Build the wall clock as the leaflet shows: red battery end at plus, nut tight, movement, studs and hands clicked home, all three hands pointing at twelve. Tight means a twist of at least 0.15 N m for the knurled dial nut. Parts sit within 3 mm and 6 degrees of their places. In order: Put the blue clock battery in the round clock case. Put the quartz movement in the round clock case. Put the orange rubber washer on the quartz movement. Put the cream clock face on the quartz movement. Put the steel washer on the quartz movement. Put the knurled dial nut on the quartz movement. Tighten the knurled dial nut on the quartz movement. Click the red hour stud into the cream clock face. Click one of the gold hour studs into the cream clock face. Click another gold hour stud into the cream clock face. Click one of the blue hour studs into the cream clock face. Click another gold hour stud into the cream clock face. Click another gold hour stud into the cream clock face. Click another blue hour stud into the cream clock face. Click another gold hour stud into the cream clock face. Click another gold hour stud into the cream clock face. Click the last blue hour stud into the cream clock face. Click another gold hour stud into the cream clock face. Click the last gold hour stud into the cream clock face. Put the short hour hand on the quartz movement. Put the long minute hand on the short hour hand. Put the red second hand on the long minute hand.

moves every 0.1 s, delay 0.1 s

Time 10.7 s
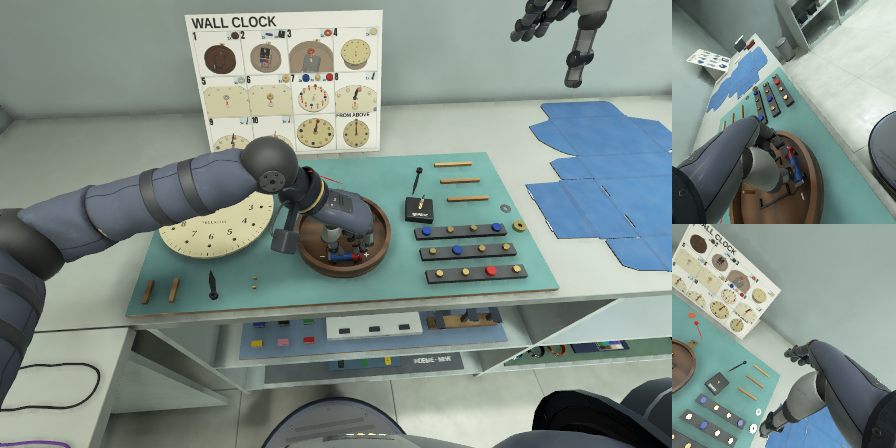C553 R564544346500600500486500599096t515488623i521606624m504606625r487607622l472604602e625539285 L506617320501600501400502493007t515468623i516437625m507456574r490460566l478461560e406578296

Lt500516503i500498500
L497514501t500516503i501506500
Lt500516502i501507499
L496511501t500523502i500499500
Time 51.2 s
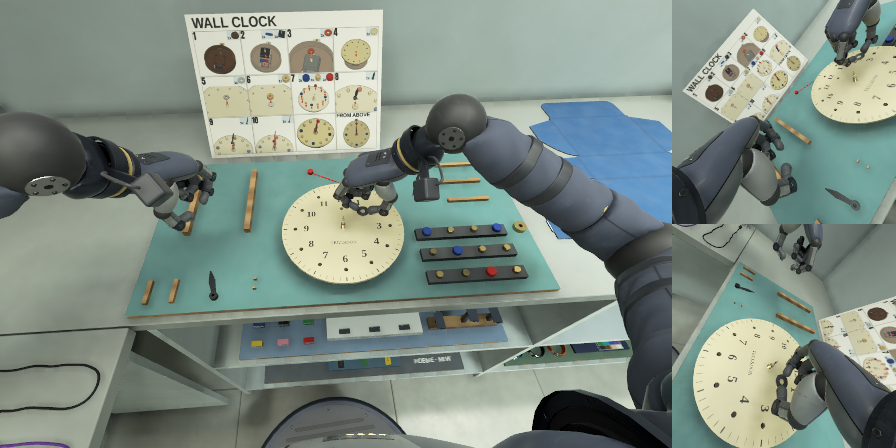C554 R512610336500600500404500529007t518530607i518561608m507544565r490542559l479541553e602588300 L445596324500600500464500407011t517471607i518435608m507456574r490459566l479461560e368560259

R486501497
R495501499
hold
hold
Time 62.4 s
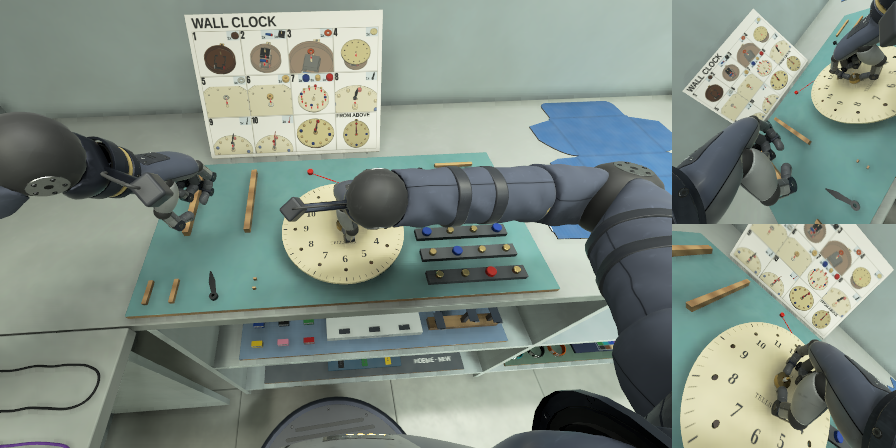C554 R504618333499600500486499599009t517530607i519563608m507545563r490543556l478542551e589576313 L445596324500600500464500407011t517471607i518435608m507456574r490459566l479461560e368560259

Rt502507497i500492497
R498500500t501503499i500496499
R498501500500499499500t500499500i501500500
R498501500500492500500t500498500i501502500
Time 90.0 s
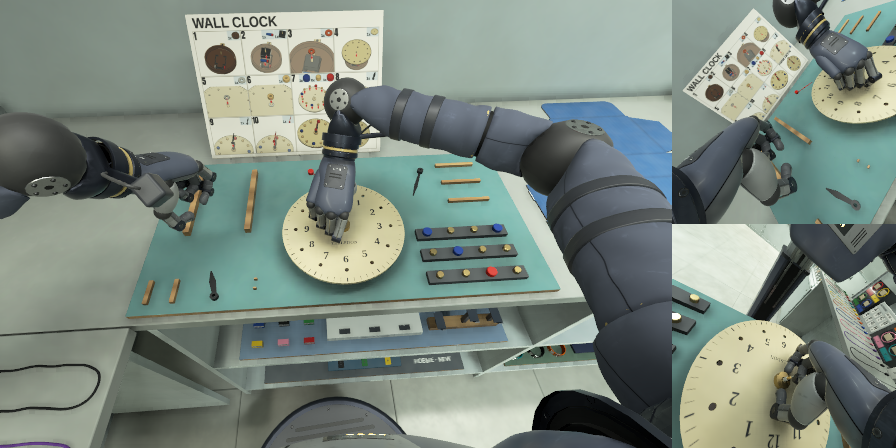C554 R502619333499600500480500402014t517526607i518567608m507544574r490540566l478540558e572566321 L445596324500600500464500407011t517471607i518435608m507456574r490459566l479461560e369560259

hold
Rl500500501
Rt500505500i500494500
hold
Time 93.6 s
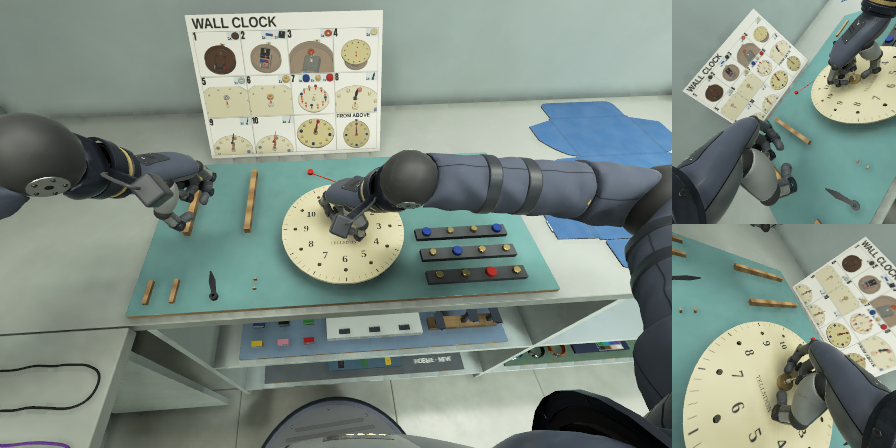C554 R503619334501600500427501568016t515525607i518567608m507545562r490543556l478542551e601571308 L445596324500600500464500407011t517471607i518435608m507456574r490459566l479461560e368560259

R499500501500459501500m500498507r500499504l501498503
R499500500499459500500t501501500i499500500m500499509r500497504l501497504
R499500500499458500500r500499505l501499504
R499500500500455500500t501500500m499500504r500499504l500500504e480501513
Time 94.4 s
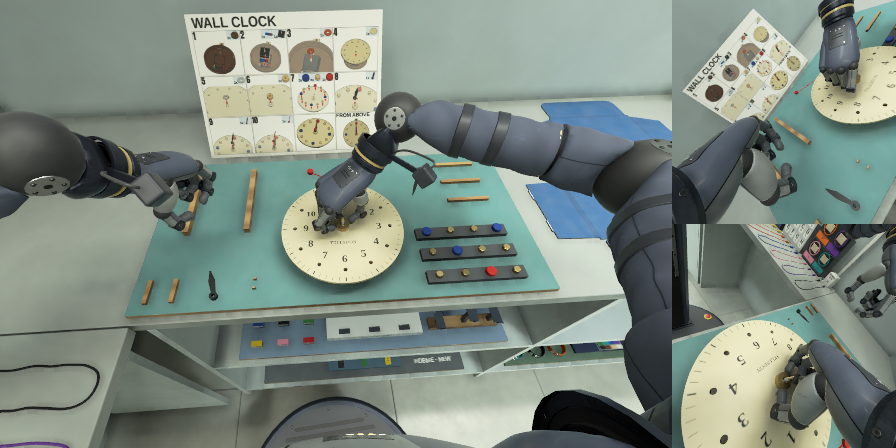C554 R503619334501600500416501445014t517526606i517568608m506543574r490540564l478539558e591568315 L445596324500600500464500407011t517471607i518435608m507456574r490459566l479461560e368560259

R499500499500443500500e450494517
R500499499499461499500
R501499500500483499500
R501500500
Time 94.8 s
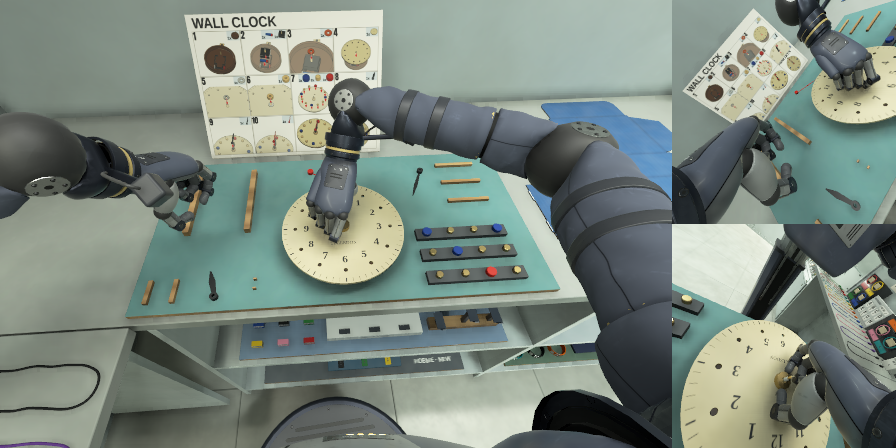C554 R502619333499600500477500403014t517526606i517568608m506543574r490540566l479539559e573567321 L445596324500600500464500407011t517471607i518435608m507456574r490459566l479461560e369560259

hold
hold
hold
R500500500500501499500t501505500i501495500
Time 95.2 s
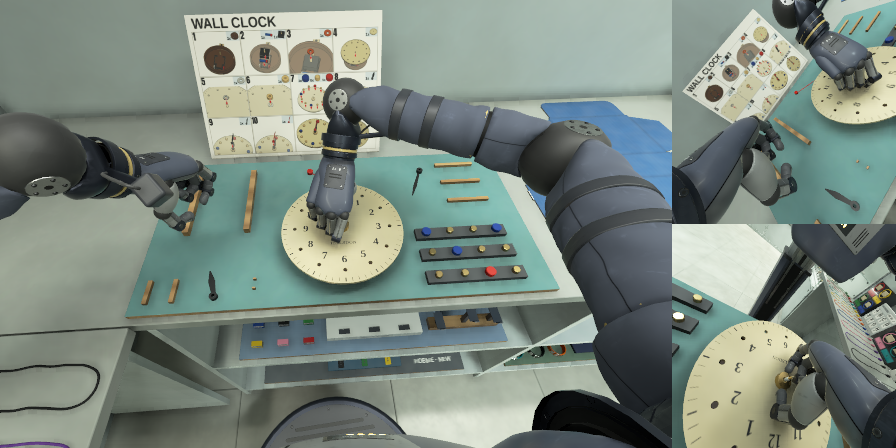C554 R502619333500600500480500402014t517526606i517568608m506543574r490540566l479539559e571567322 L445596324500600500464500407011t517471607i518435608m507456574r490459566l479461560e368560259

hold
R501500500500501500500t500504500i500495500
R501500500500503500500t500502499i500496498
R500501500500509500500t501510495i502489494m500500498r500500497l500500498
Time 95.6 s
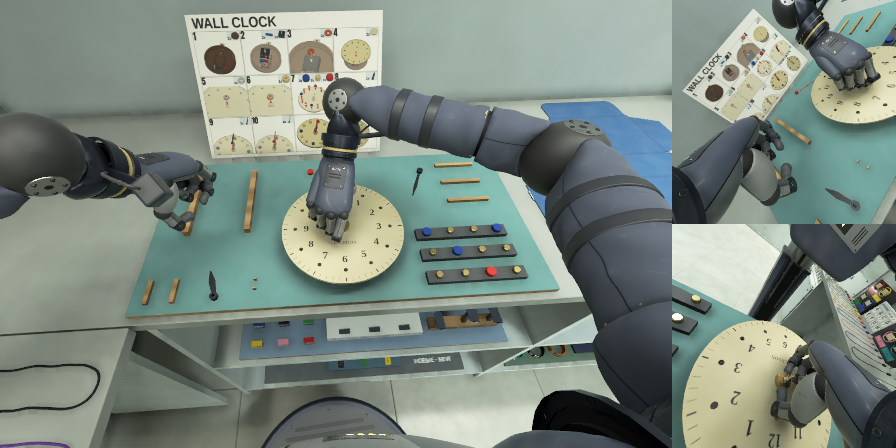C554 R502619333500600500479500402010t517529607i518565609m506543574r490540566l479539559e572567322 L445596324500600500464500407011t517471607i518435608m507456574r490459566l479461560e368560259

R500501500500517500500t502517492i503483490m500500497
R501500500500531500500t503518491i504483490m500500497r500500497l501500497
R501500501500545500500t504520490i504481489m500500497r500500497e540502487
R501500501500551501500m500500497l501501498
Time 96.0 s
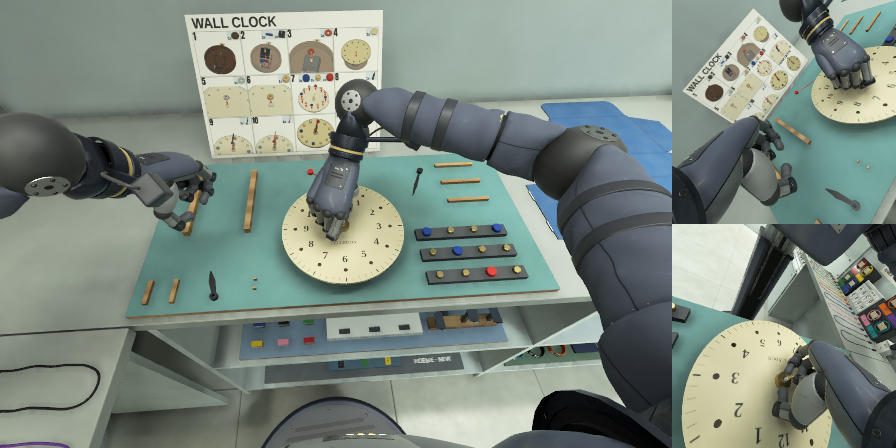C554 R502619333501600500454501411009t516529606i518563607m507543571r490540563l479539557e578568320 L445596324500600500464500407011t517471607i518435608m507456574r490459566l479461560e368560259

R501500500500552501500i504481490m500500497r500500497l500500498
R501500500500550500500m500500497l500500498e538493482
R501500500500548500500t506520490m500500497r500501497l500500498
R501500499501544501500
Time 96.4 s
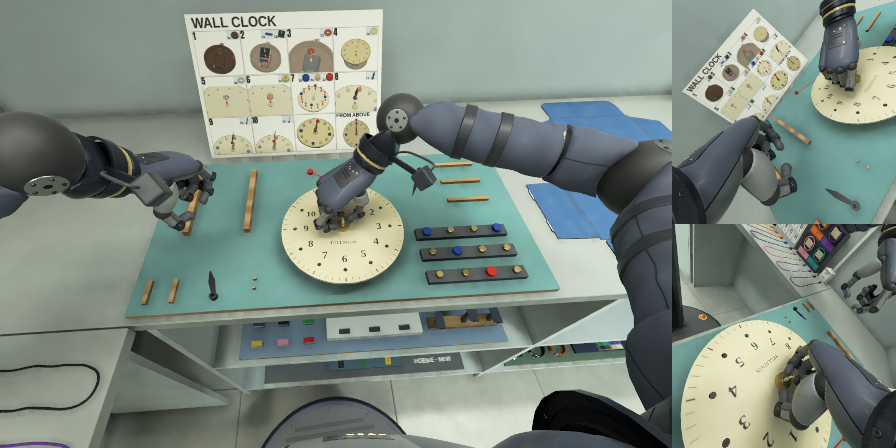C554 R503619334501600500406501467008t514530606i518563608m507543567r490540560l479540554e595567313 L445596324500600500464500407011t517471607i518435608m507456574r490459566l479461560e368560259

R501500499501539501500m500500497r500501498l500501498
R500500499500536500500
R500501499500535500500
R500501500500524500500t510520489m500501499r500501499l500501499
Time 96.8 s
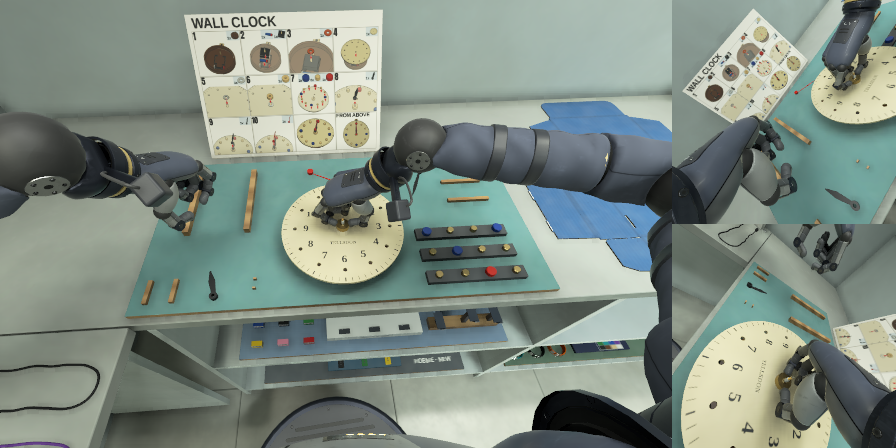C554 R503619334500600500402500519008t512530607i518563608m507544564r490541558l478541552e603564308 L445596324500600500464500407011t517471607i518435608m507456574r490459566l479461560e368560259

R500500500500510500500
hold
Rm500501500r499501499
Rt509518491i503484491
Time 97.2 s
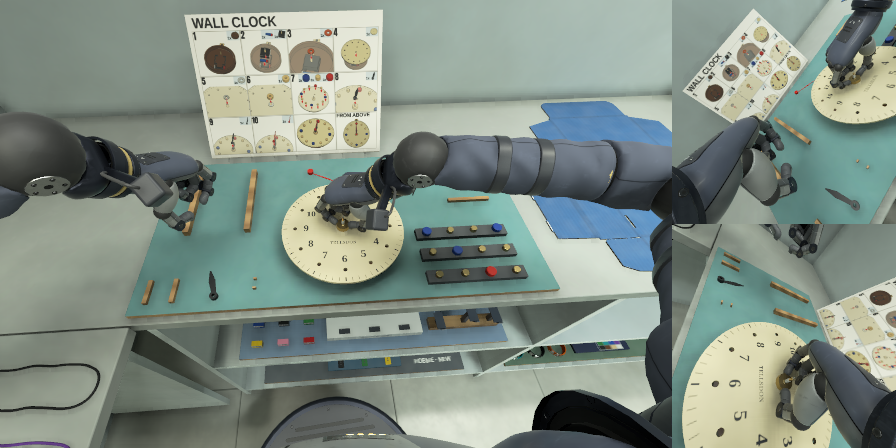C554 R503619334500600499411500545009t512530607i518563608m507544563r490542557l478542551e604564308 L445596324500600500464500407011t517471607i518435608m507456574r490459566l479461560e368560259

Rt504508497i501493497r500501500
R500501501500500500500t500499500i500501500m500499500r501499501
R500501501500495500500t500498500i500502500
R500500501500488500500t500497500i500503500
R499500500500477499500i500503500
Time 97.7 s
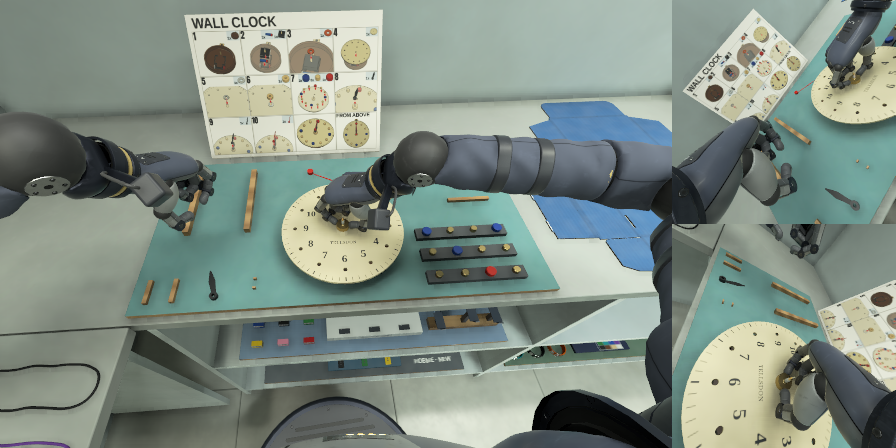C554 R503619334500600500409500542010t512529607i518564608m507544563r491542557l478542551e604564308 L445596324500600500464500407011t517471607i518435608m507456574r490459566l479461560e368560259

R499500500500467499500t499498500
R499500500500471501500t502500500m500500504r500499502l500499501e491499506
R499499500500485501500t503500500m500499506r500499504l500500503
Rt504501500m500500506l500499504
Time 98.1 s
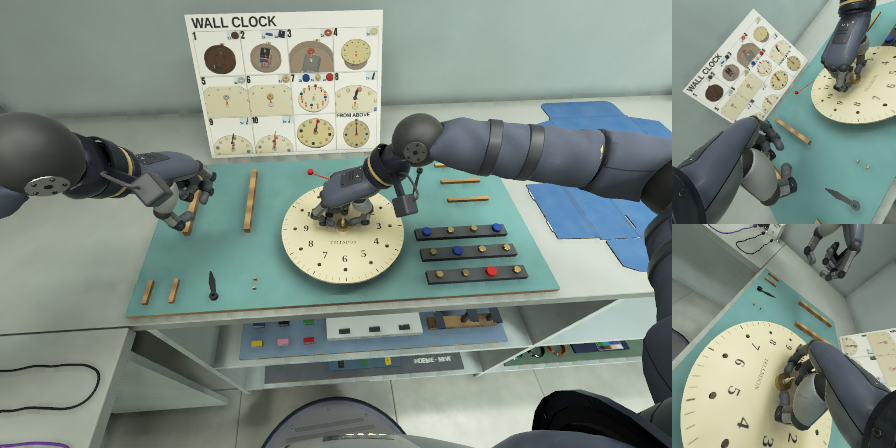C554 R503619334500600500400500504014t512526607i518567608m507544564r491541557l478541551e602563309 L445596324500600500464500407011t517471607i518435608m507456574r490459566l479461560e368560259

Rt503500500m500500506
Rt503501499r499500502
R500501500i500494499m500500504r499500505l501498505
R500501500500501500500
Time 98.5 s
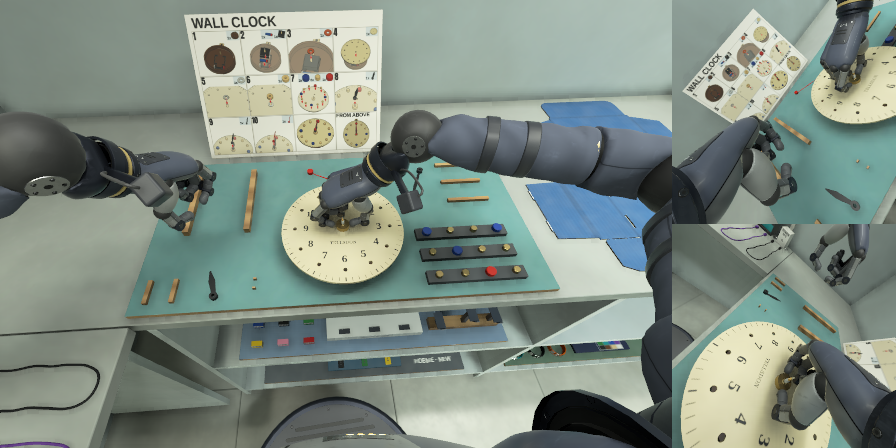C554 R503619334500600500400500500014t516526607i518567608m507544572r490540561l478541555e601563310 L445596324500600500464500407011t517471607i518435608m507456574r490459566l479461560e368560259

Rt501500500
R501500499500502500500t501504499i501497499
Rt502513496i502490495m500500498r500500498l500501498
R500500500500501500500t502520491i503483490m500500497r500500497l501500497
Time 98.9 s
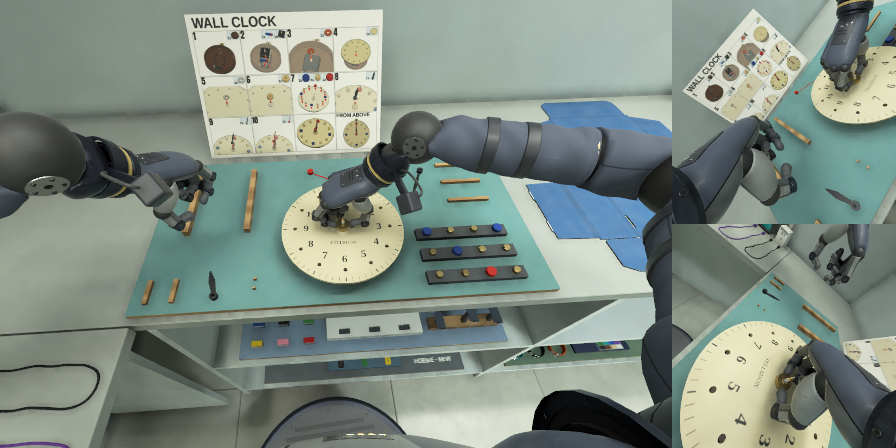C554 R503619334500600500400500502011t517527606i518563608m507544574r490540566l479539560e601563310 L445596324500600500464500407011t517471607i518435608m507456574r490459566l479461560e368560259

R500500500500507500500t503521490i504481488m500500497l501500497
R500500498500518500500t502522489i501479487m500500497r500500497l501500497
R500500498501526500500i499479487m500500497r500500497
R500500500500530500500m500500497l500500498
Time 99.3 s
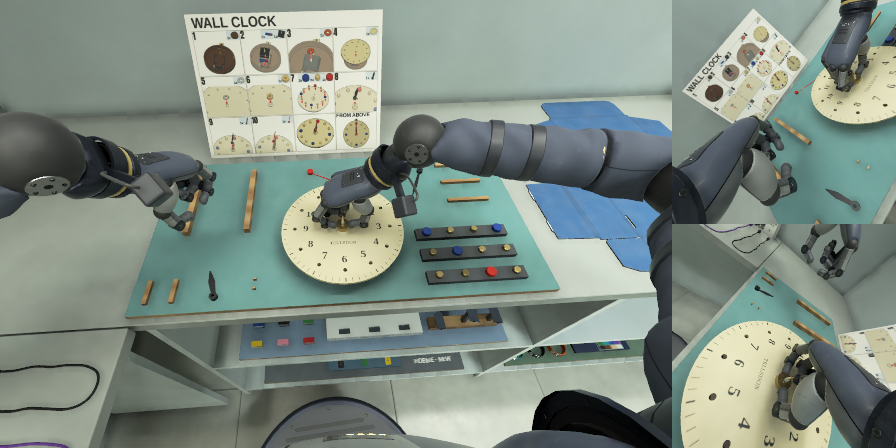C554 R503619334500600499401500515009t515529606i520563608m507544570r490540562l479539556e602563309 L445596324500600500464500407011t517471607i518435608m507456574r490459566l479461560e368560259

R500500501500524500500t507521489m500500497r500501497l500500498
R500500501500512500500
Rt510521488m500500497r500501497l500501498
hold
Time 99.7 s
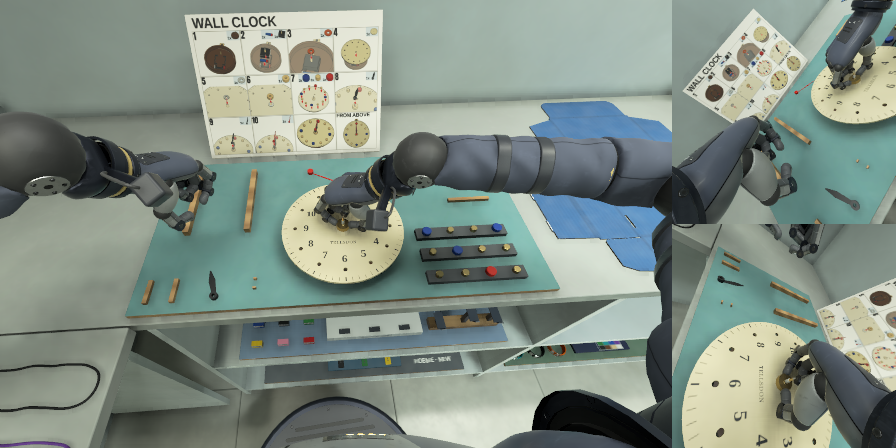C553 R503619334500600500411500545008t511530607i519562608m507544566r490541559l479539554e604563308 L445596324500600500464500407011t517471607i518435608m507456574r490459566l479461560e368560259

hold
Rt506511495i501489494
Rt500499500i500499500m500500501r500500501l500499501
Rt500498500i500501500
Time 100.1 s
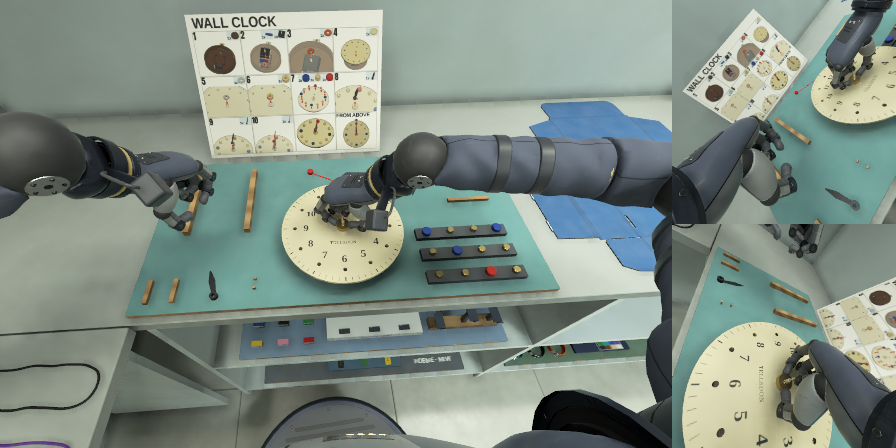C553 R503619334500600500411500545008t511530607i519563608m507544564r490541557l479540552e604563308 L445596324500600500464500407011t517471607i518435608m507456574r490459566l479461560e368560259

Rt500497500i500503500
R500500500t500497500i500503500
hold
Rt501499500i500502500m500500502r500500501l501500501
Rt504501500i499502500m500500505r500499504l501500502
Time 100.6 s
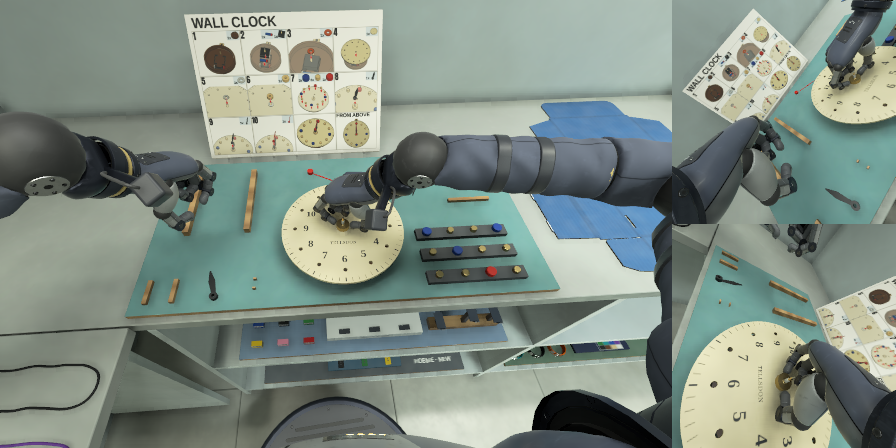C554 R503619334500600500411500546014t511526607i519566608m507544565r490541558l478539553e604563308 L445596324500600500464500407011t517471607i518435608m507456574r490459566l479461560e368560259

Rt505501499i499501499m500500506r500499504
Rm500500506r500500504l500500504
Rt503500500i499500500r500501503
Rr500500502l500500503
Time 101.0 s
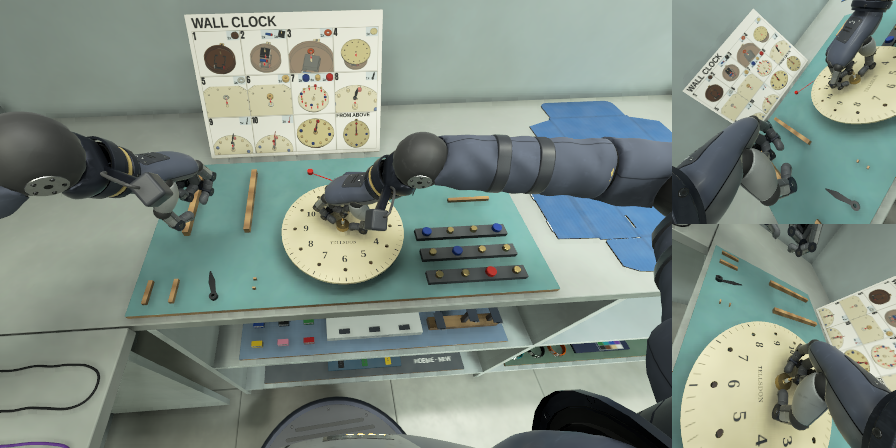C554 R503619334500600500411500546014t515527606i518567608m507543571r490540562l479539555e604563308 L445596324500600500464500407011t517471607i518435608m507456574r490459566l479461560e368560259

R501491500r500500502
R501477499
R511469496e510482494
R528469492e526480481
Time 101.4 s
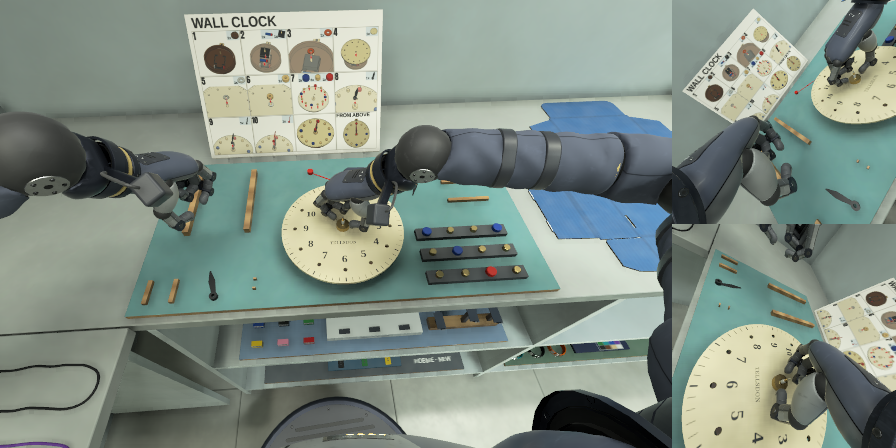C554 R503615334500600500411500546014t517526607i517567608m507544573r490540565l479539559e604561308 L445596324500600500464500407011t517471607i518435608m507456574r490459566l479461560e368560259

R543478487l500500501
R553490483m500500501
R557498482500501500500
R558500482
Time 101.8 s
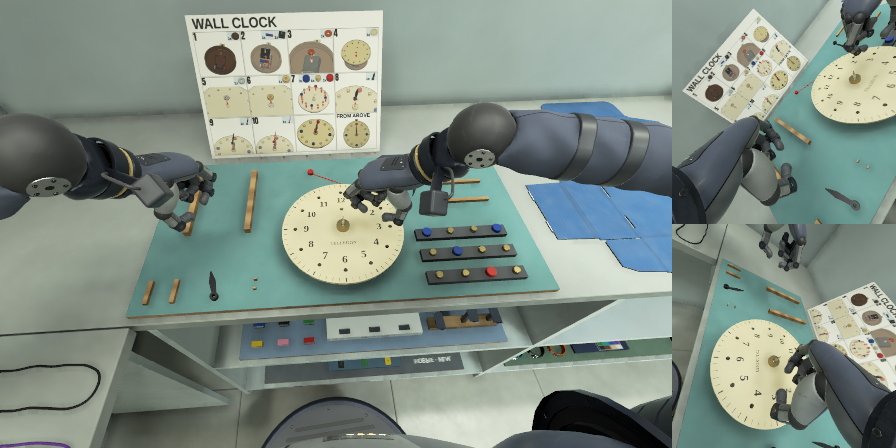C554 R517606330500600500411500546014t517526607i517567608m507544574r490540566l478539559e619556295 L445596324500600500464500407011t517471607i518435608m507456574r490459566l479461560e368560259

R557500482
R557500482499500499500
R558501482
R558501482
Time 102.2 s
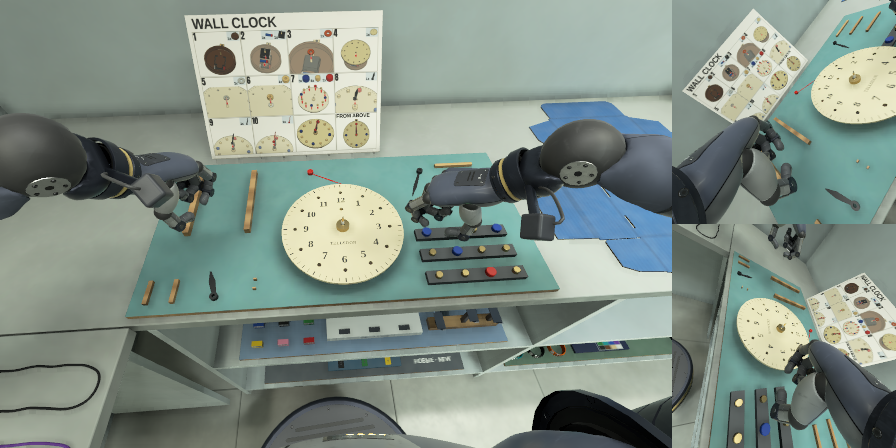C554 R545605321500600500412500547014t517526607i517567608m507544574r490540566l478539560e634554268 L445596324500600500464500407011t517471607i518435608m507456574r490459566l479461560e368560259

R551508485e509495444
R541520488e504498461
R527531492e501499479
R512535497500501500500
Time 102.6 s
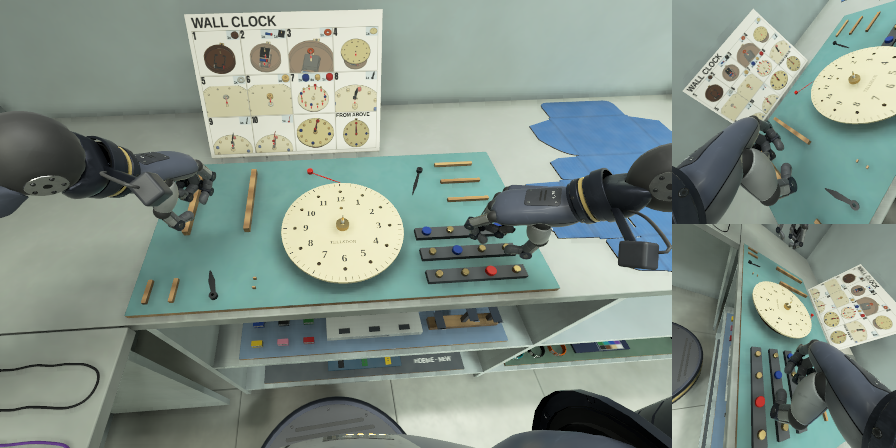C553 R566609314500600500412500547014t517526607i517567608m507544574r490540566l478539560e638551244 L445595324500600500464500407011t517471607i518435608m507456574r490459566l479461560e368560259

R503533499
R500527500
R500518500
R500509500
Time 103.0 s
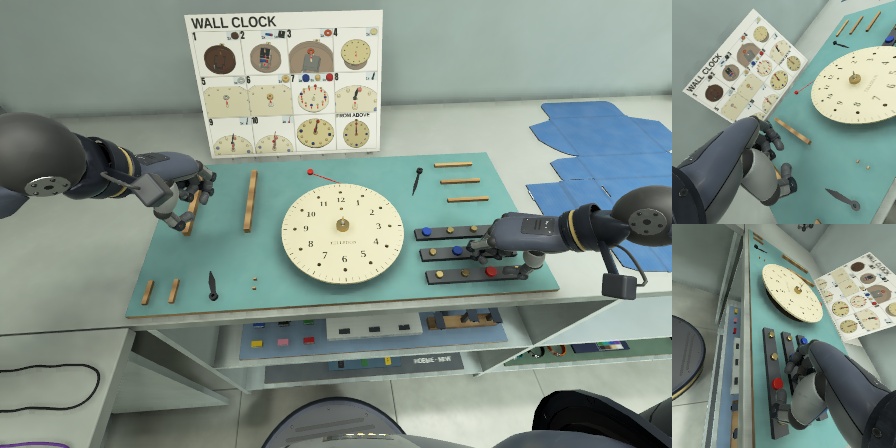C554 R570623313500600500412500547014t517526607i517567608m507544574r490540566l478539560e638551244 L445596324500600500464500407011t517471607i518435608m507456574r490459566l479461560e368560259

hold
hold
hold
R500500500t501505500i501495500
R500501500
